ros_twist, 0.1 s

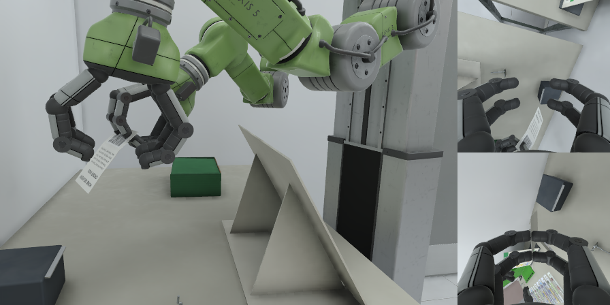R 528 114 278, 74 20 -64, -62 -16 -77, 0, tips 19 -9 130, 18 3 129, -18 4 129, -18 -9 131. L 547 284 282, 21 -8 -98, 98 -1 21, 44, tips 18 30 130, 18 -30 130, -18 -29 130, -18 30 131. Base. Camera 563 658 364, -36 -91 -20, -93 37 1

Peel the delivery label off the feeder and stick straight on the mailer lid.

right_twist: {linear: {x: -0.007, y: 0.002, z: 0.006}, angular: {x: 0.00, y: 0.02, z: 0.03}}
right_gripper: {position: 0.000}
right_thumb: {thumb_x: 0.000, thumb_y: 0.000, thumb_z: 0.000}
right_index: {index_x: 0.000, index_y: 0.000, index_z: 0.000}
right_middle: {middle_x: 0.000, middle_y: 0.000, middle_z: 0.000}
right_ring: {ring_x: 0.000, ring_y: 0.000, ring_z: 0.000}
left_twist: {linear: {x: 0.003, y: -0.001, z: -0.001}, angular: {x: 0.00, y: 0.00, z: 0.00}}
left_gripper: {position: 0.044}
left_thumb: {thumb_x: 0.000, thumb_y: 0.000, thumb_z: 0.000}
left_index: {index_x: 0.000, index_y: 0.000, index_z: 0.000}
left_middle: {middle_x: 0.000, middle_y: 0.000, middle_z: 0.000}
left_ring: {ring_x: 0.000, ring_y: 0.000, ring_z: 0.000}
cmd_vel: {linear: {x: 0.000, y: 0.000}, angular: {z: 0.00}}
